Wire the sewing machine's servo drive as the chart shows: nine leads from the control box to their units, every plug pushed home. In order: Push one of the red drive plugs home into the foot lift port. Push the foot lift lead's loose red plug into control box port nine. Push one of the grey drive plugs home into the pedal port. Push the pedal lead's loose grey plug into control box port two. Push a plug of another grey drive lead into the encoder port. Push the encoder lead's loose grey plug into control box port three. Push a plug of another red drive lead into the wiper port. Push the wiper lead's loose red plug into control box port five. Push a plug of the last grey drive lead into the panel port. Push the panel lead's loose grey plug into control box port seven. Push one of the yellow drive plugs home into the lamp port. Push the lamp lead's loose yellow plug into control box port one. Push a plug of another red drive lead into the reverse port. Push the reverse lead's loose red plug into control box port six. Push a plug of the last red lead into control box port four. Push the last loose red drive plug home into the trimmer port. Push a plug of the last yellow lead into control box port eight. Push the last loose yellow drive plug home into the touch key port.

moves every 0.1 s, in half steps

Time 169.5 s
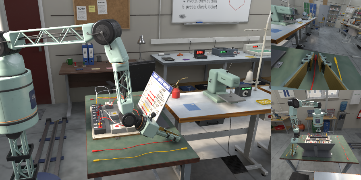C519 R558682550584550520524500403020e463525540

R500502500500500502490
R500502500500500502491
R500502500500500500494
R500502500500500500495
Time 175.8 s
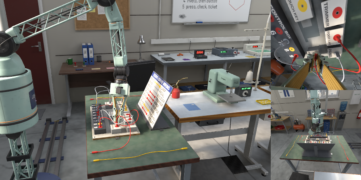C519 R468668578493586449599500486010e453480616

R500506498
R500498498
R500496500
R500496500
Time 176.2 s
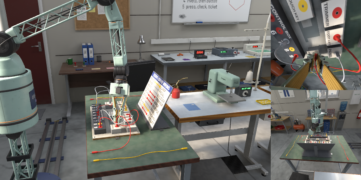C519 R468668578493587451599500486010e453479615

hold
hold
R500496500498500500510
hold
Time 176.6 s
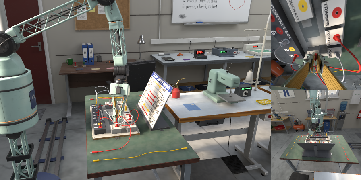C519 R468668578493587451599500486010e453479615

hold
hold
R500498502
R500492506
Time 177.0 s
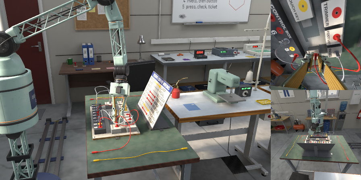C519 R468667578493586450599500486020e452478615

R503474516
R504448530
R505424542504496500507
R505410548508488498500
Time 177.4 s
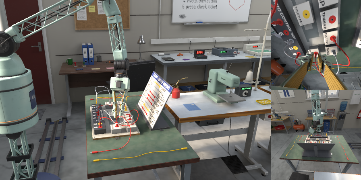C519 R469657584494587451599500488020e447469619

R502416540512482497500
R496432526518476497500
R488450505522470497500
R481460487522468499500
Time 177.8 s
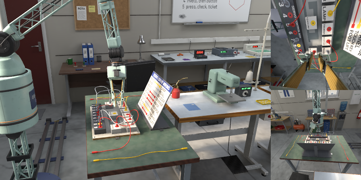C519 R469641590506592461600496506027e435450616

R475468478524468501500
R470478470524470503500
R466484464522472505500
R468490464520474505500
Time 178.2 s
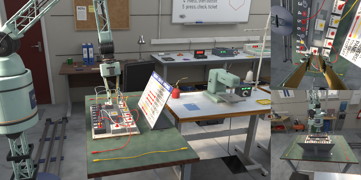C519 R464636585512596477596494526027e429438600

R470494462520474505500
R467498458520474507500
R467502454519474509500
R472504462517478509500
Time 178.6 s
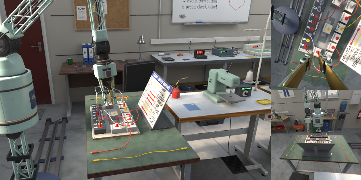C519 R457634576511599495589493546027e427434581

R478504471512484507500
R481506477508486505500
R483506477506488508500
R482506475509486509500
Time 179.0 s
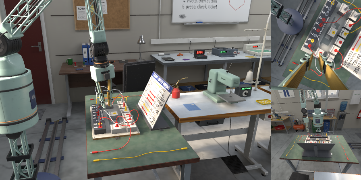C519 R453635571507600503583493555027e426434570

R480506469511482511500
R478506461511478515500
R479508453513474517500
R479510451513472521500
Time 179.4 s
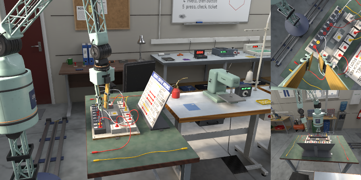C519 R449636563496599512574495567027e426437558

R483512449511472523500
R487514449509472523500
R489518453507472524500
R493522454508472526500
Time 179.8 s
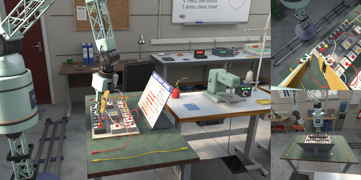C519 R445639552476595518558500581027e431446547

R495526456506470526500
R497530456504470526500
R500532460504472526500
R500534460504472528500
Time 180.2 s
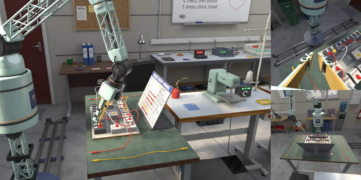C519 R444643543457589516542504591027e440461542

R500538462504472528500
R498540462504472526500
R498544462504472526500
R500546464504472526500
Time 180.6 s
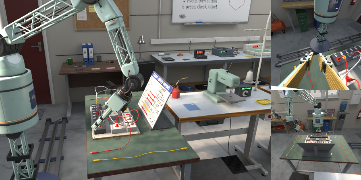C519 R444652532435576508519506598027e450481540

R504548466504470526500
R506550468504470526500
R508554471504470526500
R508558473504472528500
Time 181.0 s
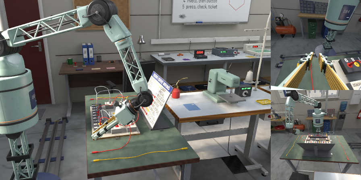C519 R444661525423563499501503600027e459505541

R505562480501476524500
R501564486501480516500
R496550496500486508500
R496532502
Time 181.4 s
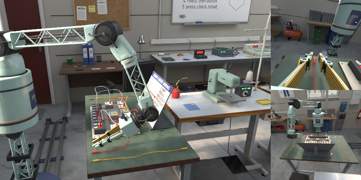C519 R445674520414550487485499599027e464528544

R498514504
hold
R500502502
R500500502500500500500
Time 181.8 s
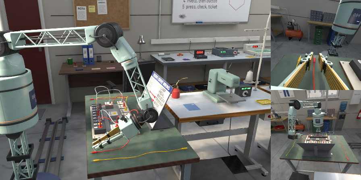C519 R445676520415550486484500599027e464529545

hold
hold
R498510496500500500493
R496520494
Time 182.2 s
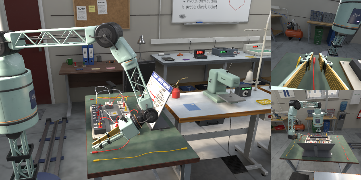C519 R445677520415550486484500599027e465529545

R498528494500498500500
R500528496
R500520498
R500512500
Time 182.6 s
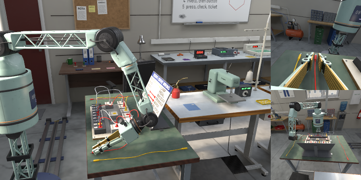C519 R444682519414549485483500599020e465535544

R500504500
hold
R500504500500500498490
R500504500500500498490
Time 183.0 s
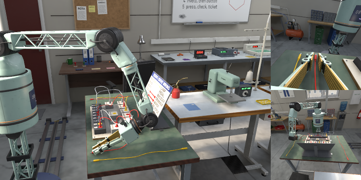C519 R444682519414550485483500599020e465535544

R500504500500500498490
hold
R500502498500500500489
hold
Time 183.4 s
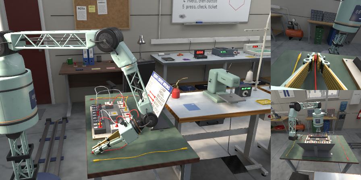C519 R444682519414550485483500599011e465535544

hold
R500502500500500498500
hold
hold
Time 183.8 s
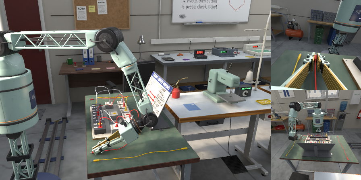C519 R444682519414550486483500599010e465535544

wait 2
R500496498
R500482498502498498500
R504452496508492494500
R508428494511488487500
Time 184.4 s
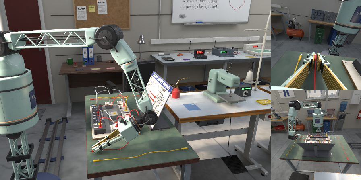C519 R444678519416552484481498598010e464528545

R508418498515482483500
R504424504517476481500
R499436514517472483500
R493446524517470483500
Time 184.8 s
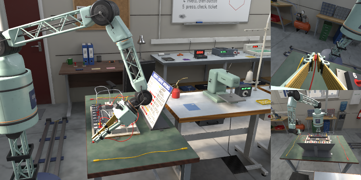C519 R445662519427565478463491592010e460500549

R490456535515470483500
R486460541513470485500
R485464545513470485500
R483468549515470485500
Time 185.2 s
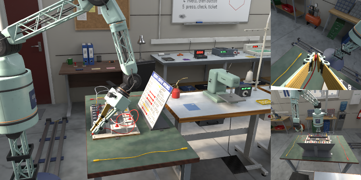C519 R443655526441575470443488581010e454478560

R481470551515470485500
R479472551515468487500
R479474553515468487500
R481474553515470487500
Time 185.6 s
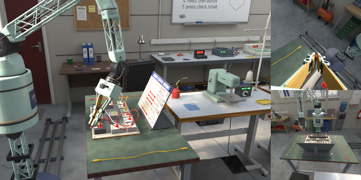C519 R438648539460585465421489561010e446461571

R481474555517470489500
R481474555517468491500
R481476553517468491500
R483478553517468491500
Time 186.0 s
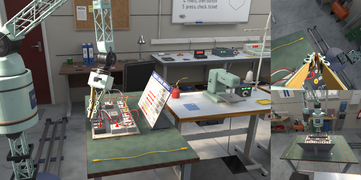C519 R434642551477591466408491538010e438448580

R485478553518468493500
R487478551518468495500
R487480551518466497500
R489482549516466499500
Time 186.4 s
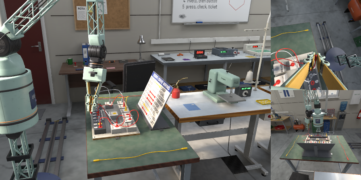C519 R431638562488595472402493516010e431439586

R491484551518466499500
R497484552518468497500
R499486550520472497500
R501486550524476497500
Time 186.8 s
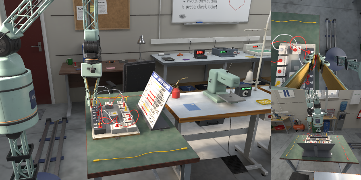C519 R430633575497598483401495487010e425432589

R503488552528478498500
R505488556532478500500
R509492554532480502500
R515494545528482502500
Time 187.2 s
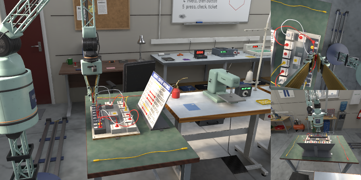C519 R430630587499600501404500471010e421428585

R512498537524482505500
R516500537523478509500
R520502537521472509500
R518510535519468509500
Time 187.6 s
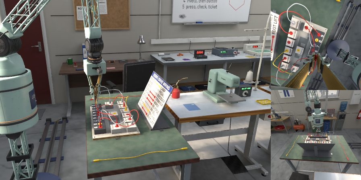C519 R432630594493599514410500457010e423431582

R520512529516468507500
R517518523515466509500
R517526519515466511500
R517536513513466511500
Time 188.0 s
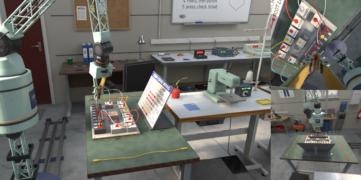C519 R435633600481596522424499435010e430438582

R514546507513468511500
R510560505513468513500
R510576503513470515500
R506584502511474513500
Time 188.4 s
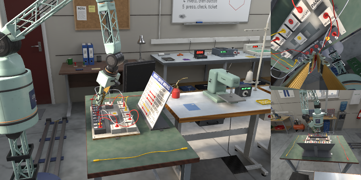C519 R438647602462590524445499417010e444456582

R502582500508480507500
R500566500504488502500
R500544502
R500524500500500498500
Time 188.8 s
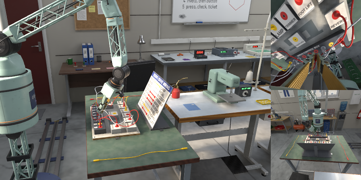C519 R438661602455586523454500411010e453473582

R500510500
R500506500
R500504500
R500504500
